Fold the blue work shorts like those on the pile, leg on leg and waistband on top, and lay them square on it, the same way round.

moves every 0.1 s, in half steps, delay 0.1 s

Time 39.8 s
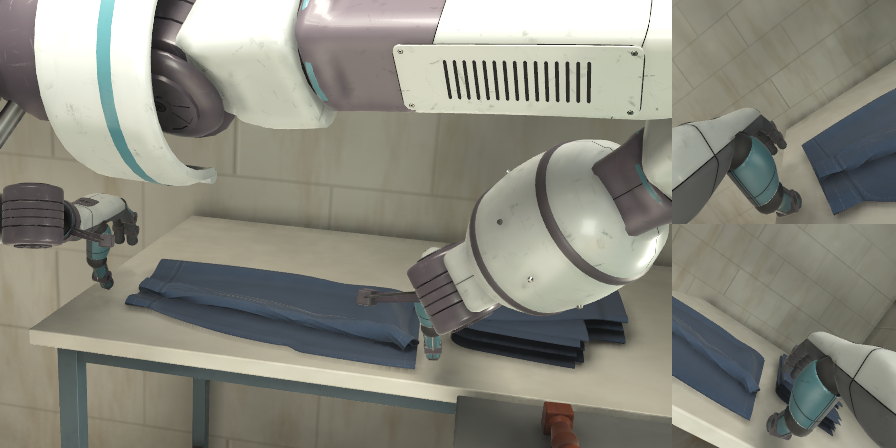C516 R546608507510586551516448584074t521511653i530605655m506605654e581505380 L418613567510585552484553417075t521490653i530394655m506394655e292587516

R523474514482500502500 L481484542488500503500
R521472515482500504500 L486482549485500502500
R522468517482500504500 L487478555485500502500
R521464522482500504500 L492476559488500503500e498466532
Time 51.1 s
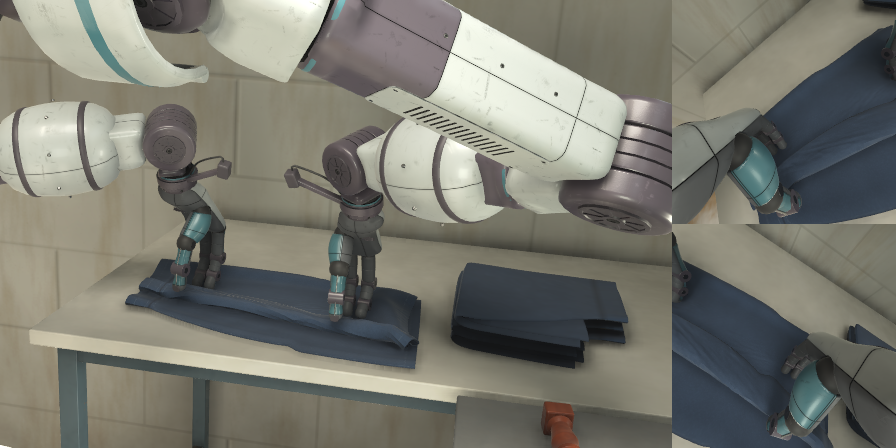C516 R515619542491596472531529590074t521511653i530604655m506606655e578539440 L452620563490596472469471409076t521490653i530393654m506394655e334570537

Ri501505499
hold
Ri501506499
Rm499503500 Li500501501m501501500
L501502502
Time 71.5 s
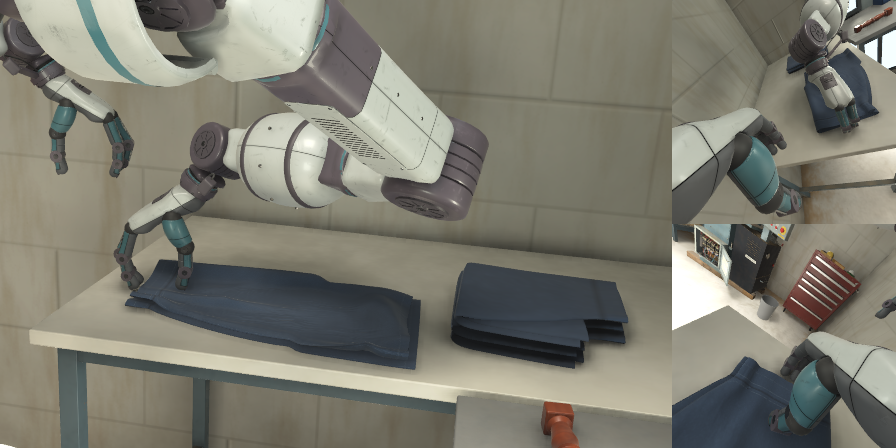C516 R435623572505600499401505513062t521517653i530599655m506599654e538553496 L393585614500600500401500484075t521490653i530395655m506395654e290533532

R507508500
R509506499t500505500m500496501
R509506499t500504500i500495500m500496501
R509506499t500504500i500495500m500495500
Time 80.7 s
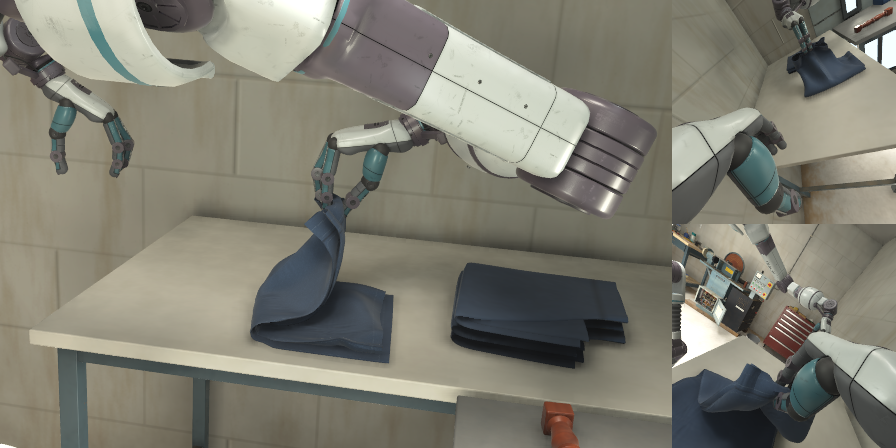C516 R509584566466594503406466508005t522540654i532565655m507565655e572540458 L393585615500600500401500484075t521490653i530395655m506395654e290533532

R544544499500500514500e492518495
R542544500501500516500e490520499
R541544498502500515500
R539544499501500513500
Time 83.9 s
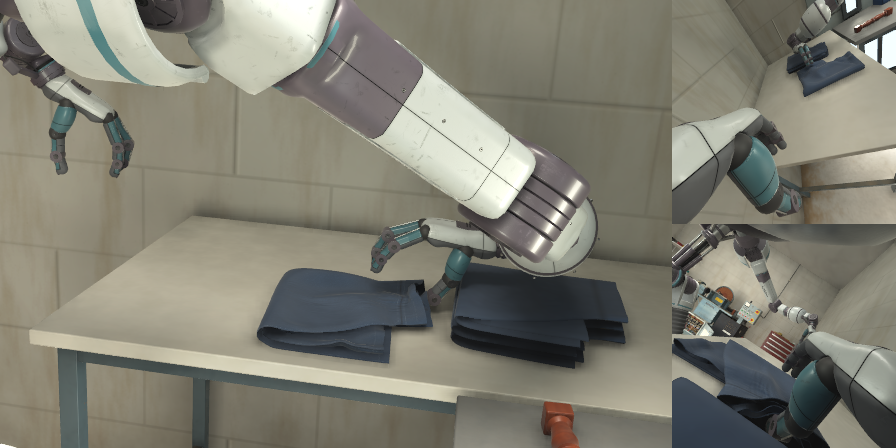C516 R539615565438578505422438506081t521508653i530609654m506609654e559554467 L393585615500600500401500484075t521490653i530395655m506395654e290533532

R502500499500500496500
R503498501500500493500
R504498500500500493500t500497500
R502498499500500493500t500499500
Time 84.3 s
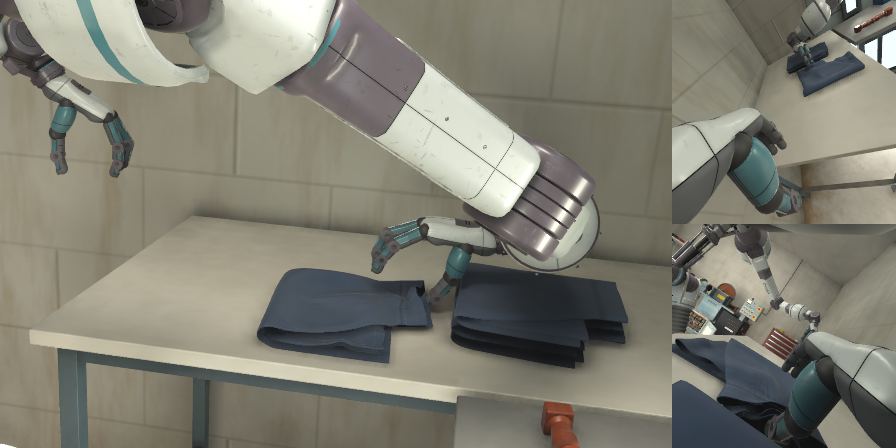C516 R540615565441581505420441506084t521504653i530609654m506609654e561554466 L393585615500600500401500484075t521490653i530395655m506395654e290533532

R502496499500500493500t500502500
R503496501499500491500t500503500
R503496501497500492500
R503496501499500494500t500502500
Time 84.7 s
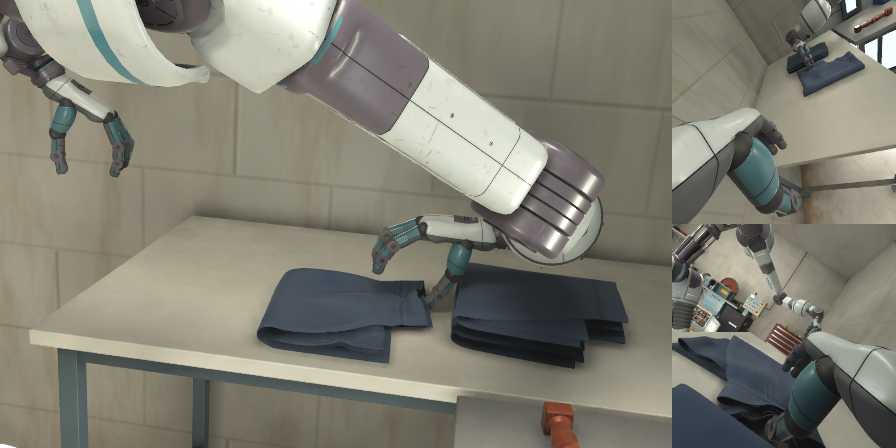C516 R540615564446584504416446507083t521506653i530609654m506608654e562552464 L393585615500600500401500484075t521490653i530395655m506395654e290533532

R504496500500500493500
R506496499499500491500
R504496500499500491500
R503496501500500493500
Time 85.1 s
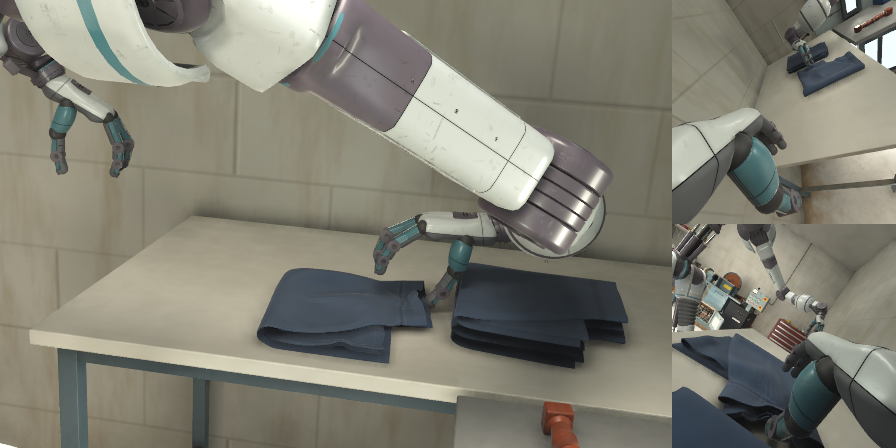C516 R541614564451587504413450507082t522507653i530609654m506608654e564551463 L393585615500600500401500484075t521490653i530395655m506395654e290533532

R506498501500500493500
R507498500500500493500
R507496500499500491500
R506498499
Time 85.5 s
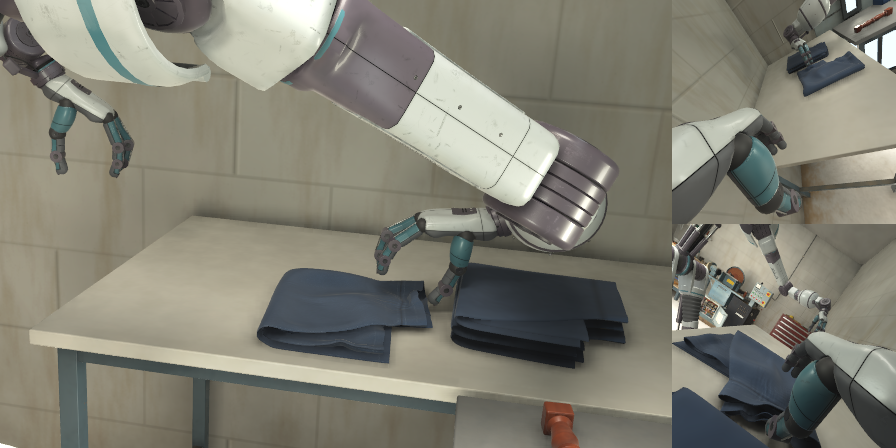C516 R543613564455589504411455507082t522507653i530609654m506608654e565549462 L393585615500600500401500484075t521490653i530395655m506395654e290533532

R503498498500500496500
hold
R500500500
hold
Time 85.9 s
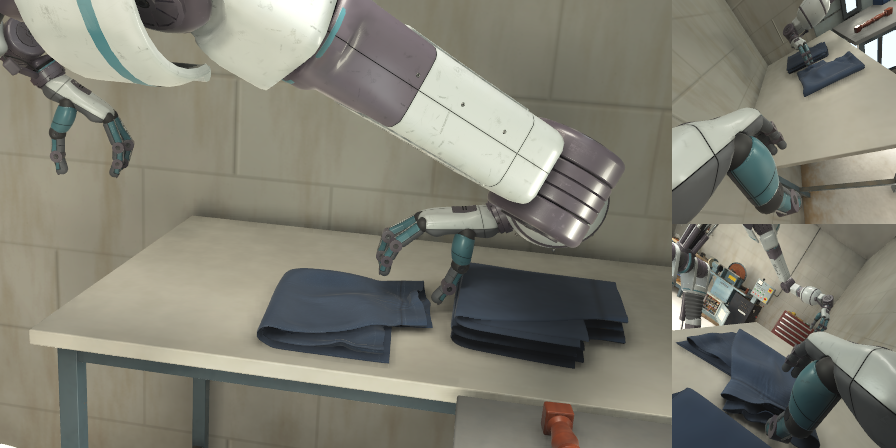C516 R544613564458591503410458508082t522507653i530609654m506608654e566548462 L393585615500600500401500484075t521490653i530395655m506395654e290533532

R501498502
R504486500501500497500
R508476497500500493500e515478490
R508470497499500491500e519474488
R506470499499500491500
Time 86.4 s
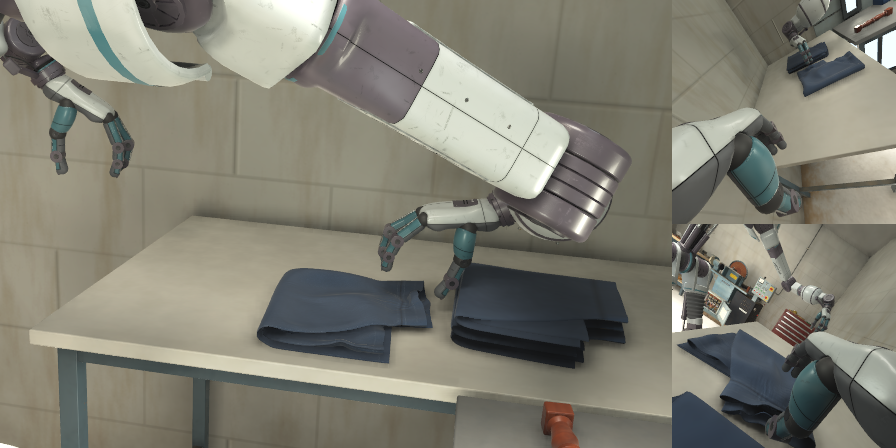C516 R545610564461592503408461507082t522507653i530609654m506608654e567546461 L393585615500600500401500484075t521490653i530395655m506395654e290533532

R502474499499500494500
R500472500500500493500
R494472499499500491500
R487472494500500488500
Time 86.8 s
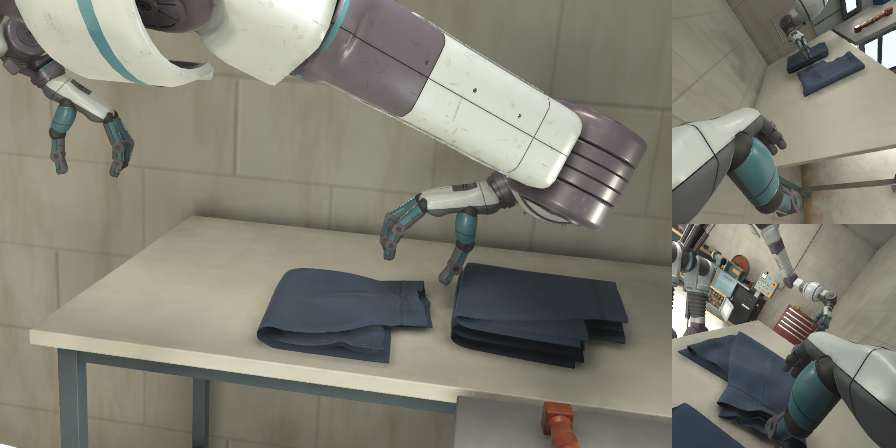C516 R545604564466594503406466508082t522507653i530609654m506608654e570542459 L393585615500600500401500484075t521490653i530395655m506395654e290533532

R474474488500500488500
R465474482500500488500
R457478480498500489500
R454478479498500489500e517480475
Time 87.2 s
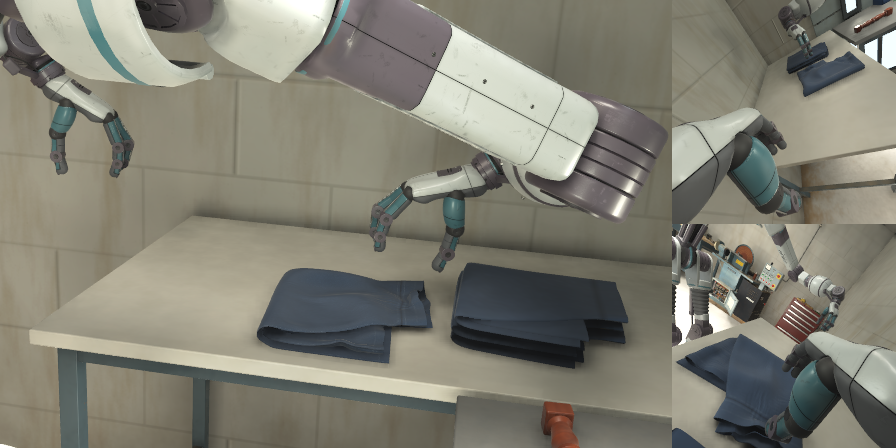C516 R540599561474597502404474508082t522507653i530609654m506608654e574539454 L393585615500600500401500484075t521490653i530395655m506395654e290534532

R451484479500500488500e514480477
R451488479500500488500e511484479
R453494477499500491500e507490484
R456500478499500491500e507496489
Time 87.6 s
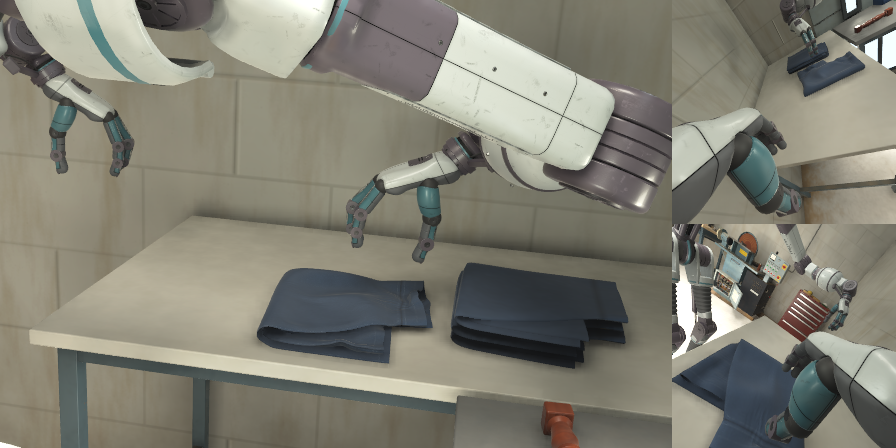C516 R530596557483599502402483508082t522507653i530609654m506608654e576535449 L393585615500600500401500484075t521490653i530395655m506395654e290533532

R457500480499500491500e505496490
R455500481499500491500e505496492
R453498482499500491500
R451502479499500491500
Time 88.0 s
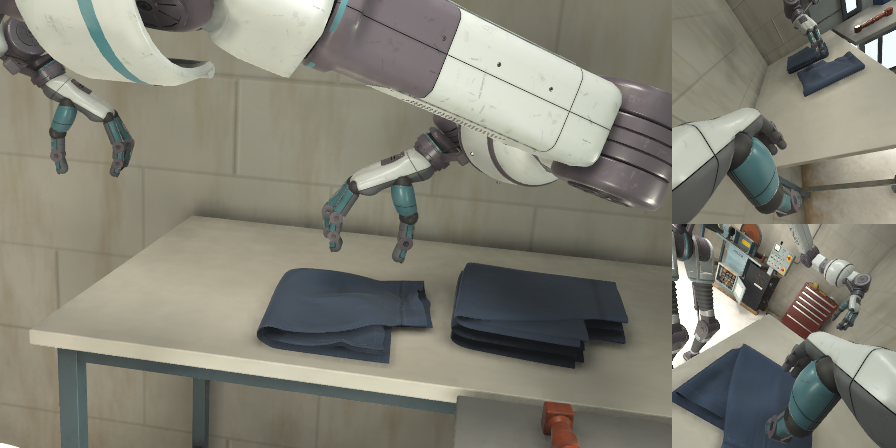C516 R520597552491600501401491509082t522507653i530609654m506608654e578534447 L393585615500600500401500484075t521490653i530395655m506395654e290533532

R450502480499500491500
R450504480499500491500
R449506478499500491500
R449506478499500491500
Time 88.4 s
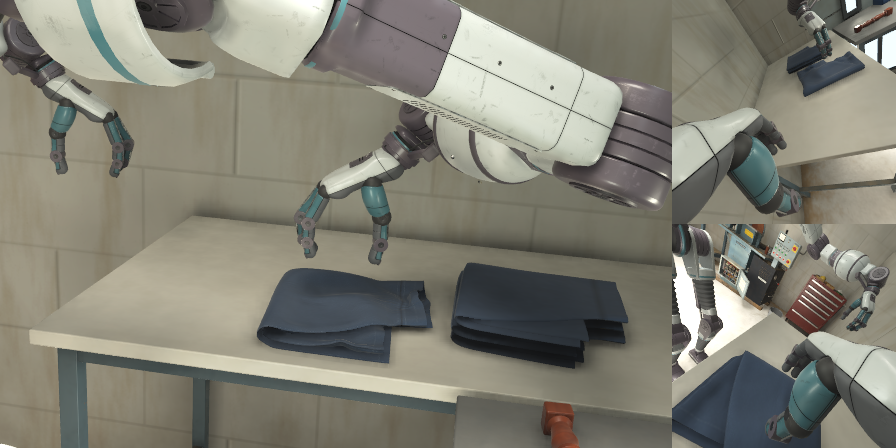C516 R511597549497600500400497509082t522507653i530609654m506608654e578534447 L393585615500600500401500484075t521490653i530395655m506395654e290533532

R447510479499500491500
R446512477499500491500
R444514478499500491500e496504512
R443516477499498491500e493504516
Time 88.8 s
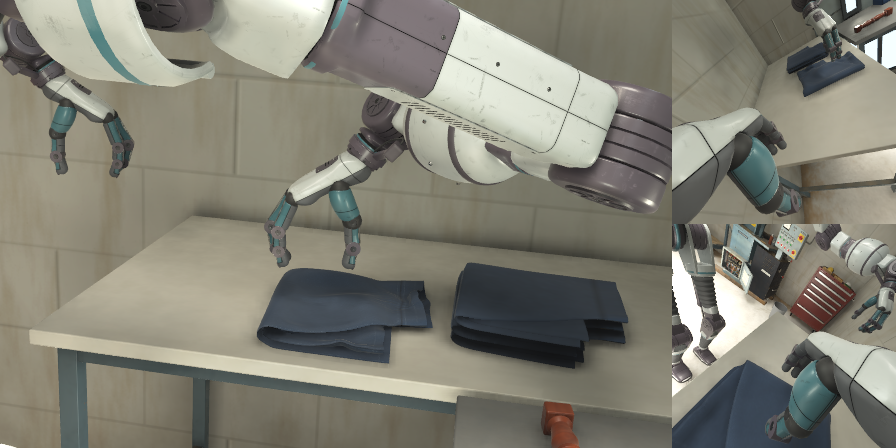C516 R499600544505600500401505509082t522507653i530609654m506608654e577535449 L393585615500600500401500484075t521490653i530395655m506395654e290533532

R442520475499498491500e492510517
R446522477500500493500e489514516
R463516486500500496500
hold
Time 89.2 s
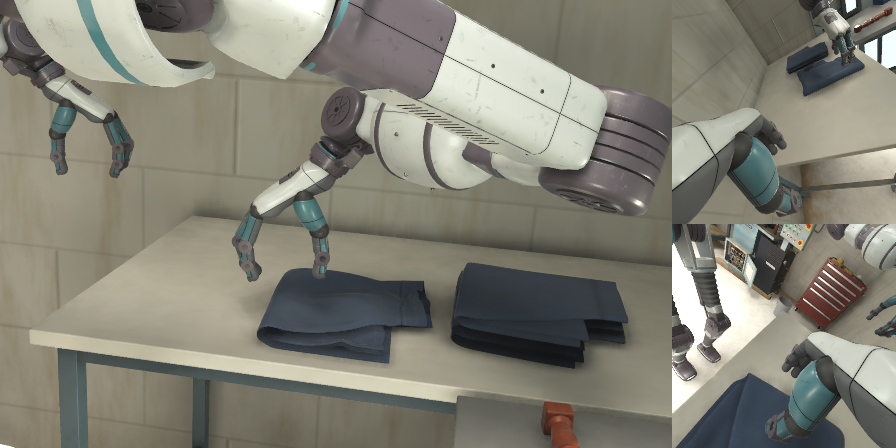C516 R489604540510599499401510508082t522507653i530609654m506608654e575537451 L393586615500600500401500484075t521490653i530395655m506395654e290534532

hold
hold
hold
hold
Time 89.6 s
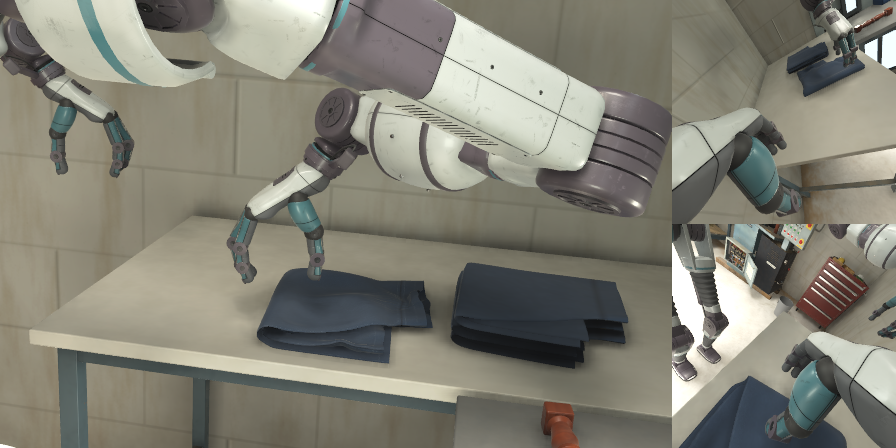C516 R489604539510599499401510508081t522507653i530609654m506608654e575537452 L393585615500600500401500484075t521490653i530395655m506395654e290534532

R498500501
R494500501 B501499498
R487500501500498500500 B502498496
R482500502 B504496493
R476502503500496500500 B505495491
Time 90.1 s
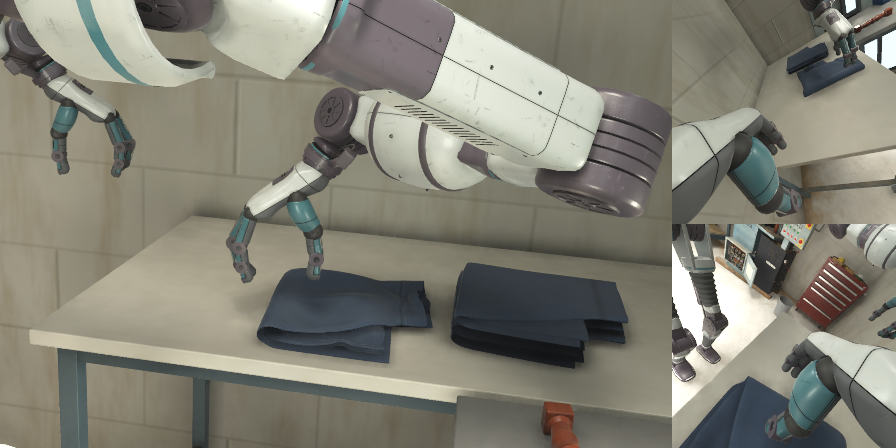C516 R488604539510599499401510508081t522507653i530609654m506608654e575538452 L395585615500600500401500484075t521490653i530395655m506395654e291534533

R469500503500496500500 B506494489
R462500503500494500500 B506493488
R457500503500494500500 B507492486
R451500505500494500500 B508491484
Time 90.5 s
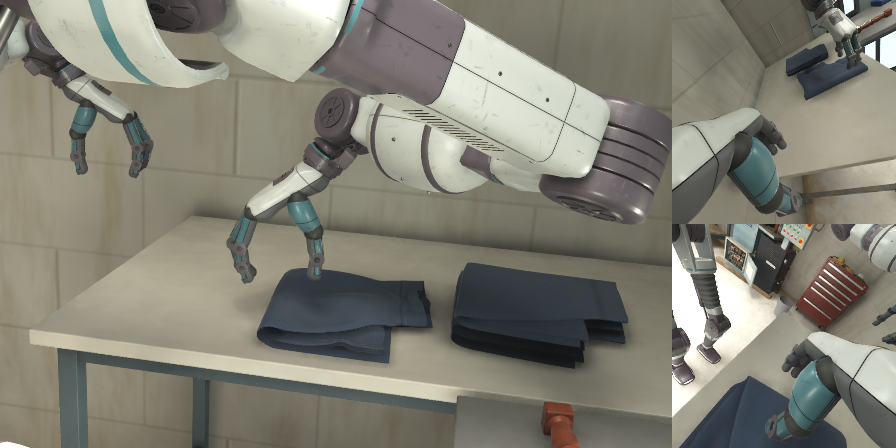C516 R489604539511599499401511508081t522507653i530609654m506608654e577540453 L403585617500600500401500487075t521490653i530395655m506395654e297534538

R448500504500494500500 B510490482
R445500506500492500500 B510489481
R442502505500492500500e479510542 B511489479
R438500506501492502500 B511489478
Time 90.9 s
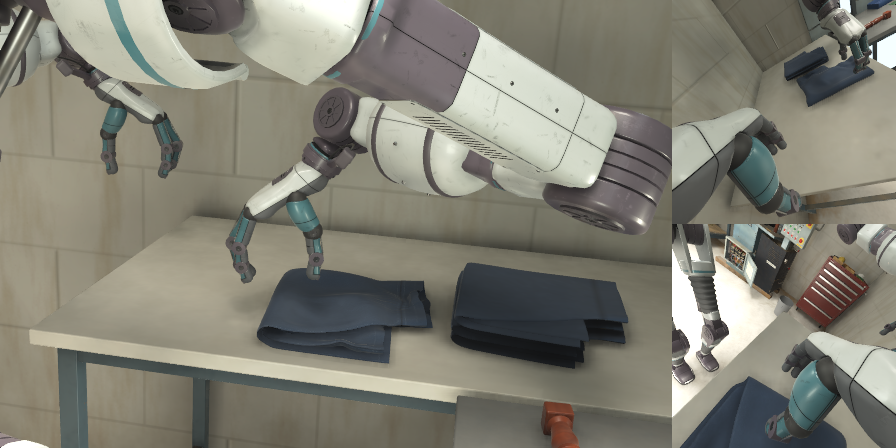C516 R489604539511599499401511508081t522507653i530609654m506608654e579543455 L418585619500600500400500492075t521490653i530395655m506395654e308534546

R433498506501492502500 B512488478
R433498506500490500500 B512487478
R433500506500490500500 B512487477
R433500506500490500500 B512487476
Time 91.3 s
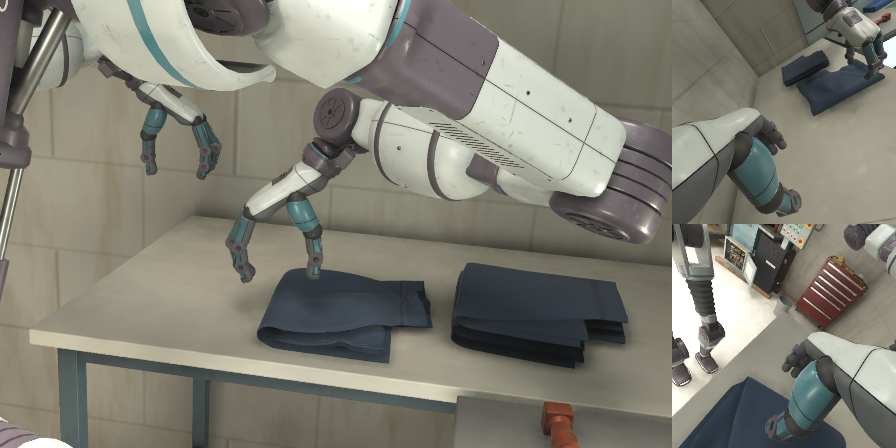C516 R488604540511599499401511508081t522507653i530609654m506608654e582547458 L438585622500600500400500499075t521490653i530395655m506395654e326534558

R432500505500492500500 B512487477
R433498506501492502500 B511487478
R435500505501492502500 B511488478
R438500503500492500500e473508543 B511489478
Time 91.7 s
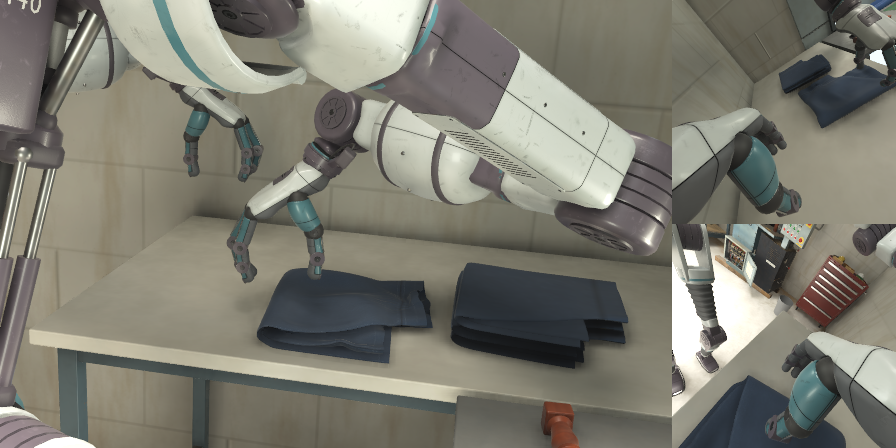C516 R489604540510599499401510509081t522507653i530609654m506608654e585550459 L458585623500600500400500506075t521490653i530395655m506395654e341534566

R441500504500492500500e473506543 B511489479
R445500506500492500500e473506540 B510489481
R448502504498492501500 B509490483
R453498504501494502500 B508491484
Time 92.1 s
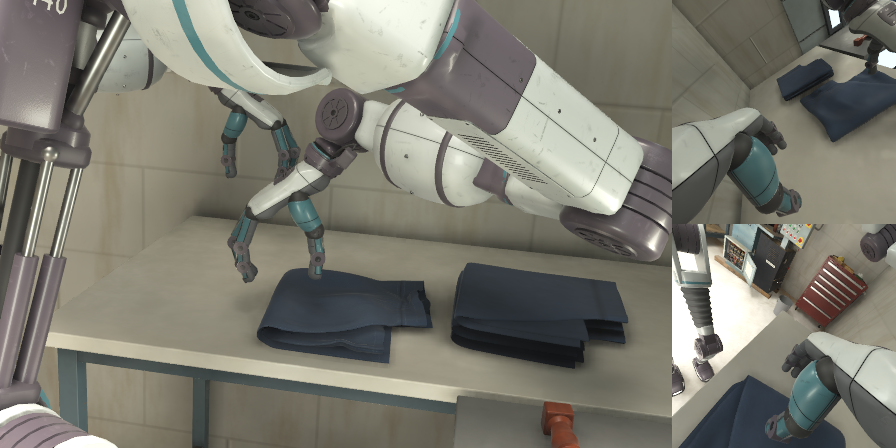C516 R489604539511599499401511509081t522507653i530609654m506608654e586551461 L473586623500600500401500511075t521490653i530395655m506395654e351533572

R455498504501494502500 B508492485
R462500503500494500500 B507493487
R469500503 B506494489
R476500503500498500500 B504495491
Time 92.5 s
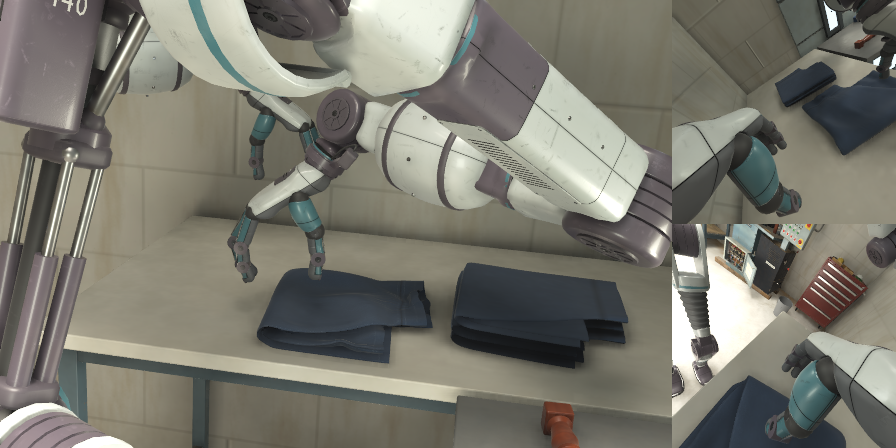C516 R489604539510599499401510509081t522507653i530609654m506608654e587553462 L486585622500600500401500515075t521490653i530395655m506395654e362533576

R479500501500498500500 B503497494
R486498500 B502498496
hold
R498500501
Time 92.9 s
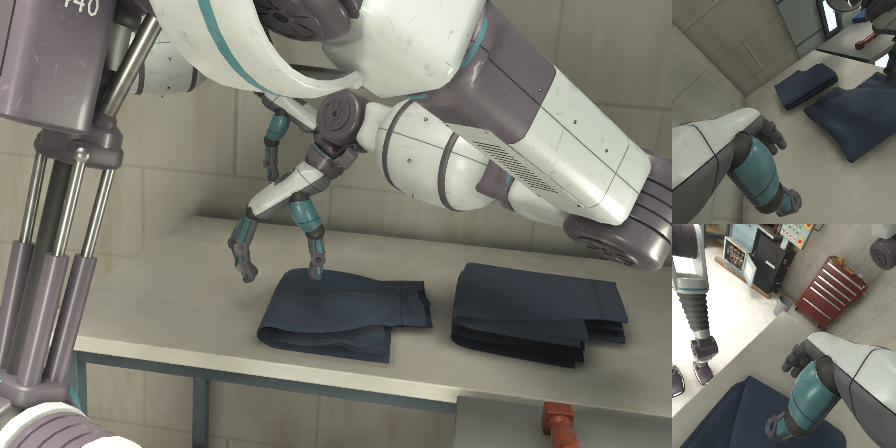C516 R489604539510599499401511509081t522507653i530609654m506608654e588554462 L491585622500600500402499517075t521490653i530395655m506395654e367533578

hold
hold
R500502500t500502500i500498500m500499500 L501500490t500498500m500501500
R500504500t500505500i500495500m500495500 L501502478t500495500i500503499m500504500
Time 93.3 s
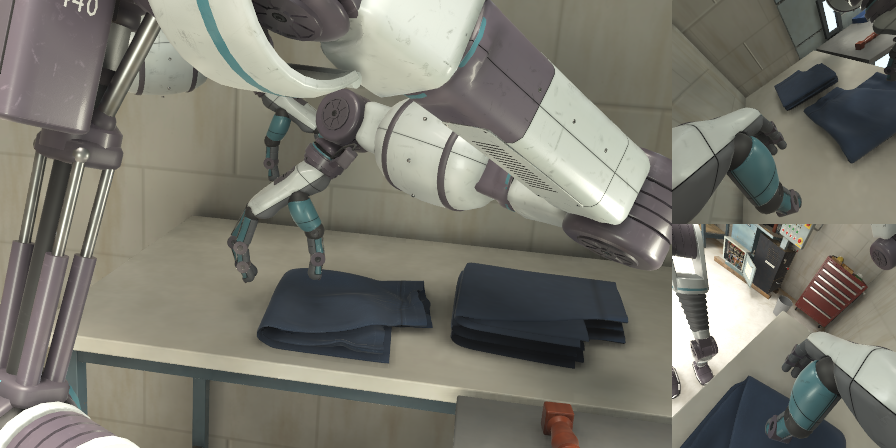C516 R489604539511599499401511509081t522507653i530609654m506608654e588554462 L492585622500600500402500517075t521490653i530395655m506395654e367533578

R500508500t500506500i500494500 L500502469499498498500t500494500m500505500
R500508500t500506500i500494500m500495500 L500504467i500504500m500505500
R500510500t500505500i500495500m500495500 L500506462500498496500t500497500m500501500
R500510500t500501500i500499500m499500500 L502508458500498496500t501489500i500508500m500503500
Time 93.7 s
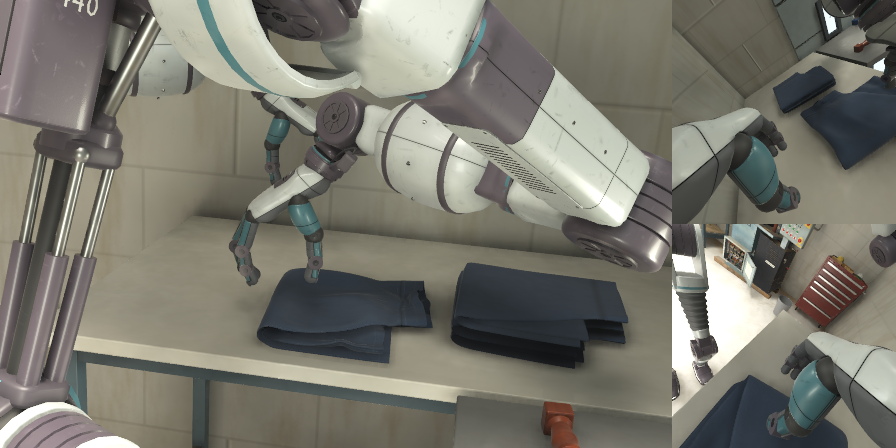C516 R489606539510599499401511509068t522514653i530601654m506602654e588555462 L492586614501600500401501516065t521484653i530399655m506400654e363533576

R500512500t500509500i500494500m500497500 L500510455500498496500t500499500i500502500m500501500
R500512500t500501500i500499500 L502512454t500494500i500505500m500503500
R502512499t500503500i500497500m500498500 L502516454500496496500t499505500i500498500m499500500
R502512499t500498500i500501500m500499500 L501520452
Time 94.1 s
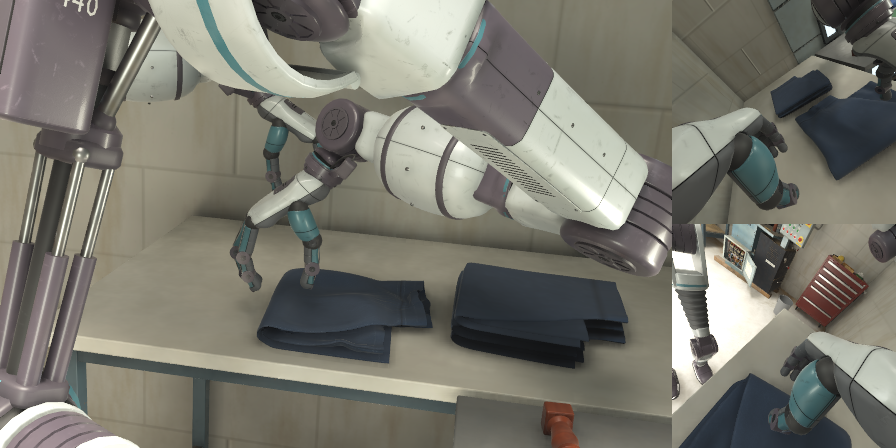C516 R489608539510599499401511509061t522518653i530598654m506600654e587556461 L492588606503600500401503515056t522479653i529403655m506402654e360534575

R500514500 L501524452500496496500
R500516500 L501526452500496496500m500499500
R500516500 L500530455498496497500
R500516500 L500530458498498497500
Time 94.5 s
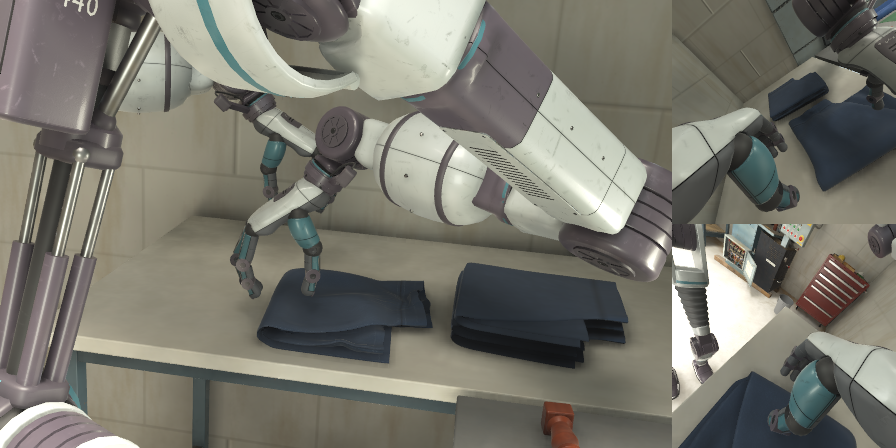C516 R489611539511599499401511509062t522517653i530599654m506600655e587557461 L492593597506600500401506512062t521483653i530401654m505401654e356534572

R500516500 L501532460499498494500
R500516500 L501534460499498494500
R500514500 L500536462500496496500
R500514500500498500500 L500534467500496496500
